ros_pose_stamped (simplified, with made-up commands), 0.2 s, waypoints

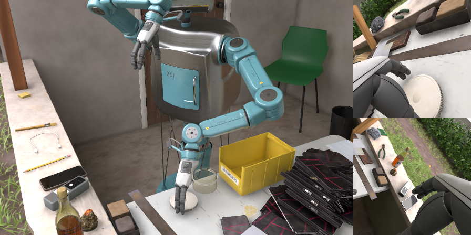R 408 43 419, 0 0 -100, 100 0 0, 96, tips 15 -12 123, 21 106 124, 4 106 125. L 563 289 19, 0 0 -100, -92 -38 0, 96, tips 15 17 121, 21 -111 121, 4 -111 123. Camera 1339 801 816, -73 -50 -46, -56 83 -1
right_pose: {position: {x: 0.4075, y: 0.0428, z: 0.4190}, orientation: {x: -0.707, y: -0.707, z: 0.000, w: 0.000}}
right_gripper: {position: 0.0960}
right_thumb: {thumb_x: 0.0150, thumb_y: -0.0120, thumb_z: 0.1231}
right_index: {index_x: 0.0212, index_y: 0.1056, index_z: 0.1243}
right_middle: {middle_x: 0.0040, middle_y: 0.1063, middle_z: 0.1253}
left_pose: {position: {x: 0.5632, y: 0.2893, z: 0.0192}, orientation: {x: -0.831, y: 0.556, z: 0.001, w: 0.001}}
left_gripper: {position: 0.0960}
left_thumb: {thumb_x: 0.0151, thumb_y: 0.0171, thumb_z: 0.1207}
left_index: {index_x: 0.0211, index_y: -0.1108, index_z: 0.1213}
left_middle: {middle_x: 0.0042, middle_y: -0.1115, middle_z: 0.1226}

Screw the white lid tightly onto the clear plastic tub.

right_pose: {position: {x: 0.4075, y: 0.0425, z: 0.4191}, orientation: {x: -0.707, y: -0.707, z: 0.000, w: 0.000}}
left_pose: {position: {x: 0.5632, y: 0.2893, z: 0.0072}, orientation: {x: -0.831, y: 0.556, z: 0.000, w: 0.002}}
left_thumb: {thumb_x: 0.0152, thumb_y: 0.0177, thumb_z: 0.1205}
left_index: {index_x: 0.0214, index_y: -0.1113, index_z: 0.1220}
